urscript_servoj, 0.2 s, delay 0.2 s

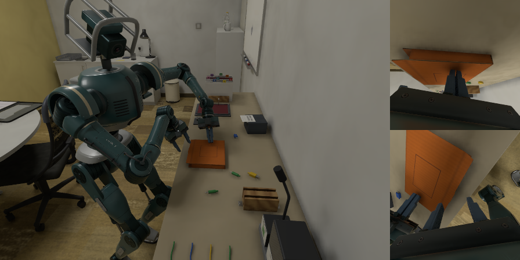R joints 54 0 -82 113 -139 94 130, 291 137 843, 23 32 -92, -43 -81 -39, 55. L joints 35 86 -64 120 -81 30 124, 383 268 820, 35 -56 -75, 92 33 19, 3. Torso joints 348. Base. Camera 762 -697 1435, -39 79 -47, 90 43 -2
servoj([0.9465, 0.0051, -1.4319, 1.9796, -2.4269, 1.6373, 2.2705]) # right
rq_move(127) # right
servoj([0.6190, 1.5013, -1.1209, 2.1027, -1.4123, 0.5312, 2.1579]) # left
rq_move(248) # left
set_torso([0.348])
set_base([0.000, 0.000, 0.0000])

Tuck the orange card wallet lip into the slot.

servoj([0.8996, -0.0524, -1.3585, 1.9006, -2.4650, 1.6936, 2.4774]) # right
servoj([0.6158, 1.4888, -1.1265, 2.0919, -1.4257, 0.5339, 2.1636]) # left
rq_move(239) # left
